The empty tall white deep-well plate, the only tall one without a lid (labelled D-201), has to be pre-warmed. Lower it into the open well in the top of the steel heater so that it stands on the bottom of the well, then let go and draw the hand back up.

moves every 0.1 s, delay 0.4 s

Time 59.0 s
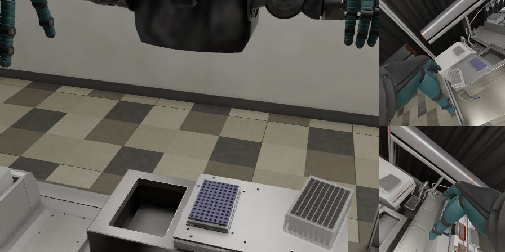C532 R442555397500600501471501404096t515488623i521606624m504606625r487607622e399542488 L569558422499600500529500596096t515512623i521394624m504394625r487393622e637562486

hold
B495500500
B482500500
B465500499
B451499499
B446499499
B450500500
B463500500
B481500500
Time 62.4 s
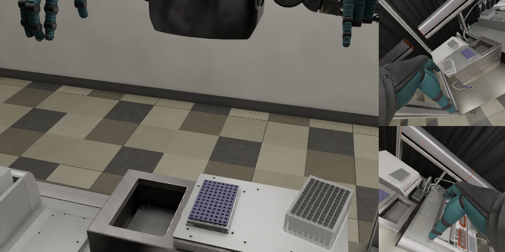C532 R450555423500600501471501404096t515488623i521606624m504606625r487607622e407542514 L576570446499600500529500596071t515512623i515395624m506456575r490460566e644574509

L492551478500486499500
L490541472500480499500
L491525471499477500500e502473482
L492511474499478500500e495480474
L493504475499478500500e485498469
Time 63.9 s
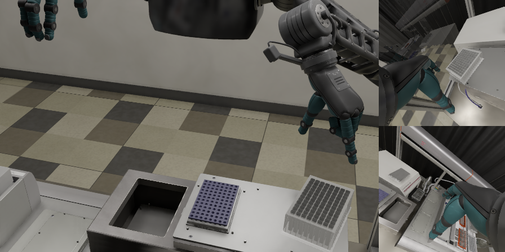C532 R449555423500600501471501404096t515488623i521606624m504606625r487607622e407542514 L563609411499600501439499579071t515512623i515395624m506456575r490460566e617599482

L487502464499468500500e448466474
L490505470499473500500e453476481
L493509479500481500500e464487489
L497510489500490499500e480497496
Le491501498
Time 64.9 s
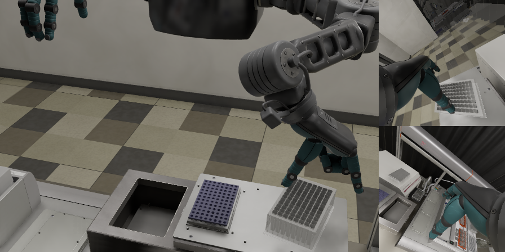C532 R450555423500600501471501404096t515488623i521606624m504606625r487607622e407542514 L555613387500600500401500515071t515512623i515395624m506456575r490460566e587569462

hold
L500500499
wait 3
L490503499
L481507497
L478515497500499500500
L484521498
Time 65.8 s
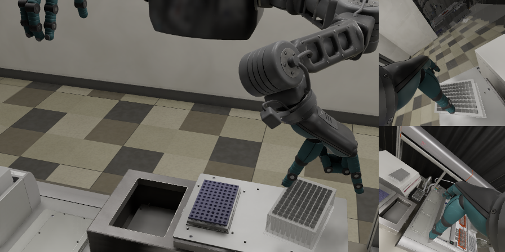C532 R450555423500600501471501404096t515488623i521606624m504606625r487607622e407542514 L555613387501600500401500516071t515512623i515395624m506456575r490460566e587569462

L492522499
L497517500
L500510500
hold
hold
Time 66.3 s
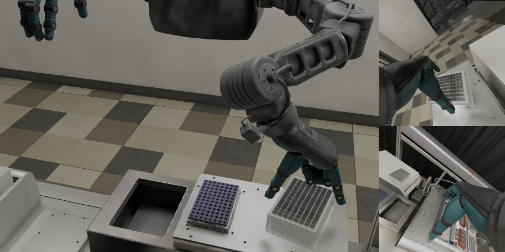C532 R450555423500600501471501404096t515488623i521606624m504606625r487607622e407542514 L548619385501600500401500515071t515512623i515395624m506456575r490460566e580571460

hold
L500500500t500495501i500505501
hold
Lt500494501i500505501
Lt500497501i500497499
Lt500490502i500503500m500500498r500500499
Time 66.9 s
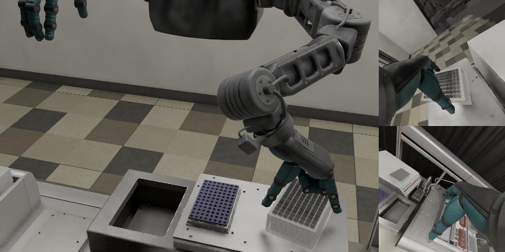C532 R450555423500600501471501404096t515488623i521606624m504606625r487607622e407542514 L548623386500600500401500515071t515512623i515396624m506456575r490460566e580574460

Lt500482503i500510502m500500497r500500497
Lt500478503i500516503m500500497
Lm500500497r500500497
Lt501480502i500515502m500500497r500500497
Lm500500497
Lm500500497r500500497
hold
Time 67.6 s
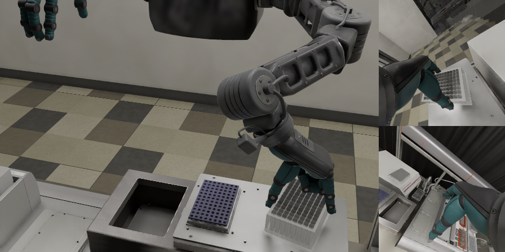C532 R450555423500600501471501404096t515488623i521606624m504606625r487607622e407542514 L548623385500600500401500515060t515505625i515404627m506456572r490460563e580574460

Lt500483502i500516502m500500497r500499497
L500498500
L500490500m500500497r500499498
L499480500500502500500
L493473501500509500500
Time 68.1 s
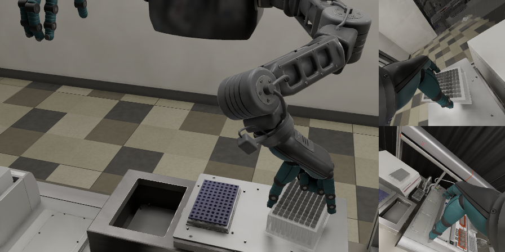C532 R450555423500600501471501404096t515488623i521606624m504606625r487607622e407542514 L548623386500600500401500515058t515503625i515404627m506456567r490460559e580574460

L486473503500517500500m500499498r500498499
L479483505500525500500e514489502
L476493506500529500500
L475500507500531500500
L474500507500531500500
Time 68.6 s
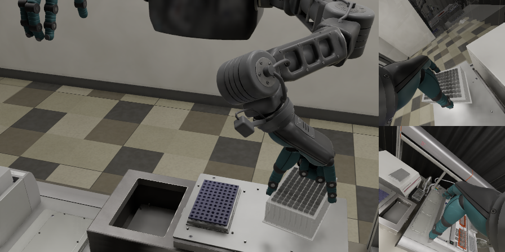C532 R450555423500600501471501404096t515488623i521606624m504606625r487607622e407542514 L546615386500600500403500522058t515503625i515404627m506456564r490459557e581571460

L475499506500530500500
L475499505500530501500
L475500506500531501500e513498503
L475500506500531500500e512498503
L475500506500531500500e510499502
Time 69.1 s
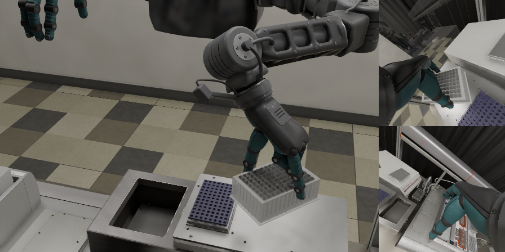C532 R450555423500600501471501404096t515488623i521606624m504606625r487607622e407542514 L535612389501600500422500563059t515503625i515404627m506455562r490457556e587568462

L475500506500530501500e510502503
L475499506500530501500e508501502
L475499506500530500500e506501502
L475499506500531500500e504501501
L475500506500531501500
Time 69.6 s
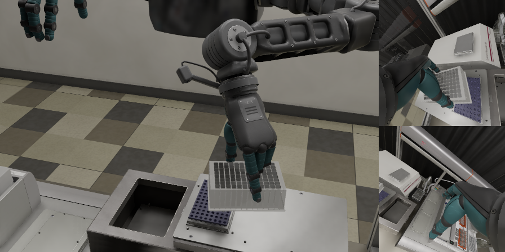C532 R450555423500600501471501404096t515488623i521606624m504606625r487607622e407542514 L521612392501600500470500596059t515503625i515404627m506455562r490457556e592568463

L475500506500531501500
L475500506500530501500
L475500506500530500500
L475499505500531500500
L475499506500531500500
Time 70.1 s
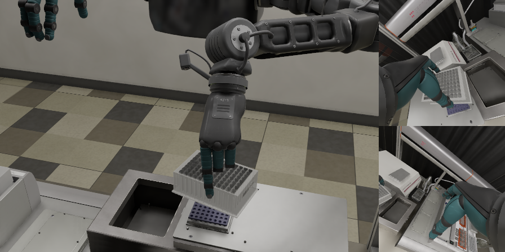C532 R450555423500600501471501404096t515488623i521606624m504606625r487607622e407542514 L508612395500600500523500597059t515503625i515404627m506455562r490457556e595569464

L475500506500531501500e486502496
L475500506500531500500t499483502i502516502
L475499506500531500500
L474500506500531500500
L475503506500530500500
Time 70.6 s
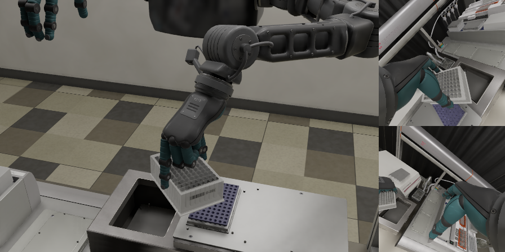C532 R450555423500600501471501404096t515488623i521606624m504606625r487607622e407542514 L496612398500600500569500572059t515503625i515404627m506455562r490457556e591572463

L479514505499528501500
L485527504499523501500
L493532502500515500500
L497525501500508499500
L500514499
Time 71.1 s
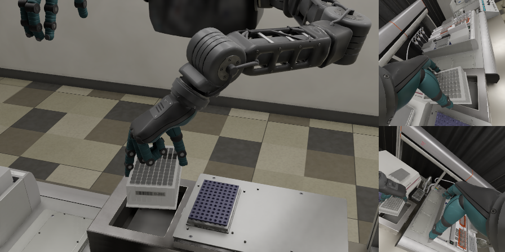C532 R450555423500600501471501404096t515488623i521606624m504606625r487607622e407542514 L483613401500600500596500527059t514504625i516405627m506455562r490457556e579574460

Lt501483502i499516502
hold
hold
hold
hold
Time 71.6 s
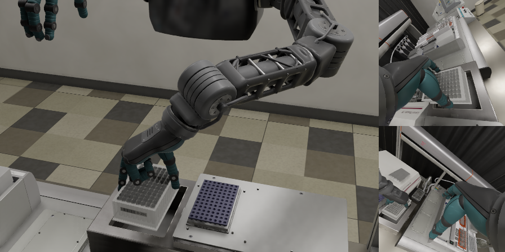C532 R450555423500600501471501404096t515488623i521606624m504606625r487607622e407542514 L481624402500600500600500508059t514504625i516405627m506455562r490457556e571581460

hold
L499500501
L499502503
L499503505499500499500e505498501
L500504505e504498500
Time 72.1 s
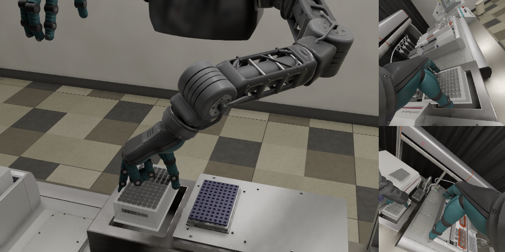C532 R450555423500600501471501404096t515488623i521606624m504606625r487607622e407542514 L481624402500600500600500509059t515504625i515404627m506455562r490457556e571581460

L500503504
L500505503499499500500
L500505502
L500505501
L500505500
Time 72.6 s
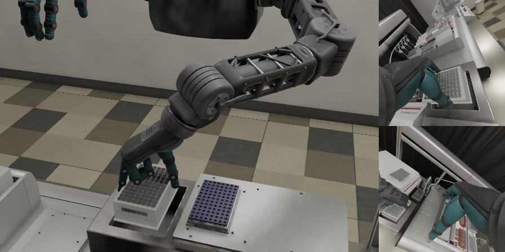C532 R450555423500600501471501404096t515488623i521606624m504606625r487607622e407542514 L480625403501600499600499509059t515504625i515404627m506455562r490457556e573580460

L500505500
L500506500
L499506500
L499506500
L500505500
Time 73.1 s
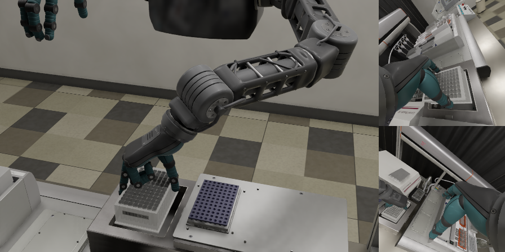C532 R450555423500600501471501404096t515488623i521606624m504606625r487607622e407542514 L480628404501600498600499509059t515504625i515404627m506455562r490457556e574582461

L500505500
L500506500
L500506500
L500506500
L500505500
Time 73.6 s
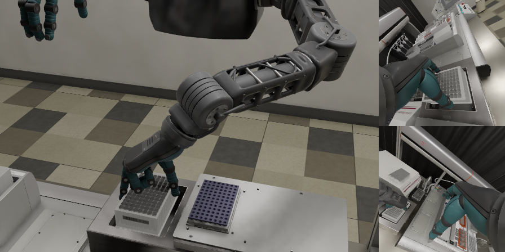C532 R450555423500600501471501404096t515488623i521606624m504606625r487607622e407542514 L480631404501600498600499509059t515504625i515404627m506455562r490457556e574583461

L500505500
L500505500
L500506499
L501508500500500499500
L501510500
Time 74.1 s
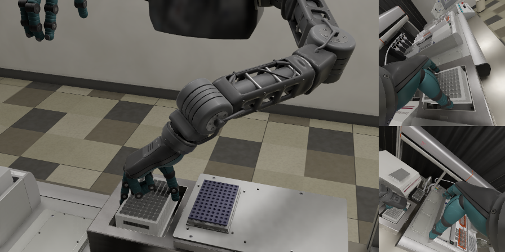C532 R450555423500600501471501404096t515488623i521606624m504606625r487607622e407542514 L480634404501600498600499509059t515504625i515404627m506455562r490457556e573584461

L500500501500500499500
L500499501
hold
hold
hold
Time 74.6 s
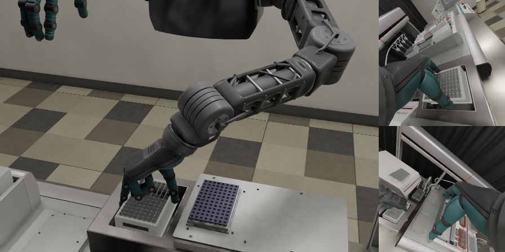C532 R450555423500600501471501404096t515488623i521606624m504606625r487607622e407542514 L480635404499600498600501509059t515503625i516404627m506455562r490457556e574585461

hold
L501499499500500499500
L502498499
L502499499
L501502500
L500505500
